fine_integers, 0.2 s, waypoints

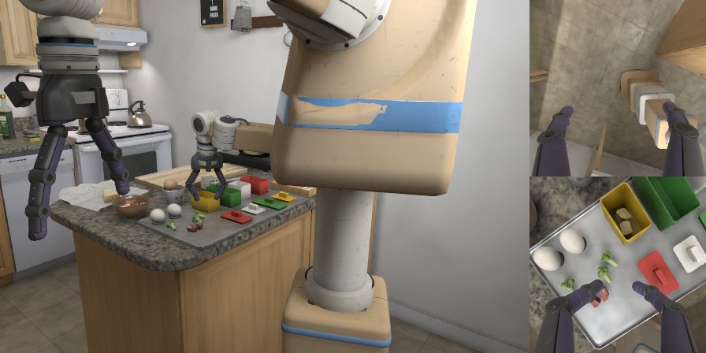R 421 -398 1000, 11 -17 -98, -88 -48 -1, 42, tips 0 -29 146, 0 29 147. L 295 286 1221, 0 0 -100, 0 -100 0, 126, tips 0 75 146, 0 -74 147. Base. Camera -10 661 1376, 22 -94 -27, -97 -23 1
42116,-39838,100007,26073,-15494,2785,4192,0,-2937,14608,0,2915,14657,29458,28562,122122,31412,13,-34,12610,0,7456,14602,0,-7401,14657,0,0,0

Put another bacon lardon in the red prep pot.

42579,-35925,98861,25884,-16144,2125,4244,0,-2919,14605,0,2926,14651,29456,28564,122123,31403,13,-39,12610,0,7456,14602,0,-7401,14657,10,9,-1
